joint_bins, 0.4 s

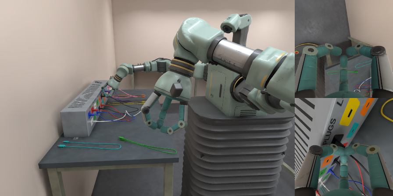R joints 94 50 -100 61 -109 57 3, 716 -461 106, 61 -2 -79, -79 6 -61, 0, tips 0 -4 132, 6 5 132, -7 4 133. L joints 132 73 -101 119 -129 124 21, 416 410 270, 36 13 -93, 87 32 38, 12, tips 0 14 132, 12 -7 132, -12 -7 133. Torso joints 277. Base. Camera 458 829 487, -4 -95 -30, -100 4 -2

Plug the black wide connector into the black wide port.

130 137 126 146 120 127 140 38 128 128 128 128 128 128 128 128 128 128 128 128 129 128 128 128 23 128 128 128 128 128 128 128 128 128 128 128 128 128
